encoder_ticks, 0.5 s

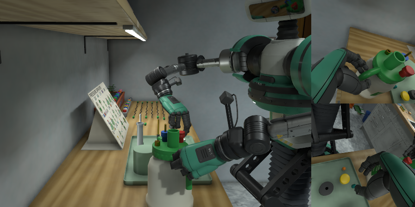R joints 85 51 -88 109 117 -73 -71, 369 -92 168, -1 -1 -100, -53 85 -1, 31, tips 15 24 125, 23 70 125, 6 70 125, -10 40 66, -21 39 59. L joints 7 92 -26 125 110 -17 36, 419 193 180, -5 -81 -58, -98 -6 16, 21, tips 15 -29 125, 24 -65 126, 7 -65 126, -10 -41 65, -21 -39 59. Torso joints 283. Base. Camera 622 859 474, -17 -96 -20, -98 17 1
3012,2632,1048,3285,3375,1221,1244,31,15,24,125,23,70,125,6,70,125,-10,40,66,-21,39,59,2128,3090,1751,3469,3304,1855,2460,21,15,-29,125,24,-65,126,7,-65,126,-10,-41,65,-21,-39,59,283,0,0,2048

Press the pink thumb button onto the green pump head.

2923,2846,1023,3322,3354,1283,1135,31,15,23,124,24,70,126,6,69,125,-10,40,65,-22,39,59,2129,3093,1752,3470,3308,1856,2459,21,15,-29,125,24,-65,126,7,-65,126,-10,-41,65,-21,-39,59,281,0,0,2048
